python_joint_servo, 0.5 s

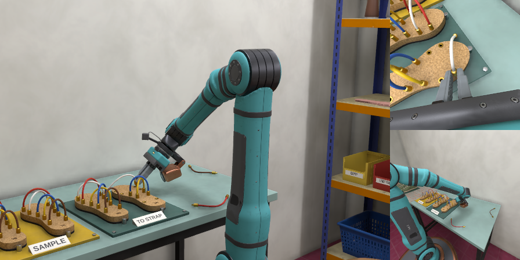R joints 12 -8 131 50 63 65, 549 48 59, 21 65 -73, 97 -26 5, 10. Camera -980 1003 627, 77 -61 -21, -62 -79 1
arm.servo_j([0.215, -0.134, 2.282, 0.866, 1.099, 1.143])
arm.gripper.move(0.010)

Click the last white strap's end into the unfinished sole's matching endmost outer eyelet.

arm.servo_j([0.209, -0.119, 2.298, 0.879, 1.075, 1.119])
arm.gripper.move(0.000)
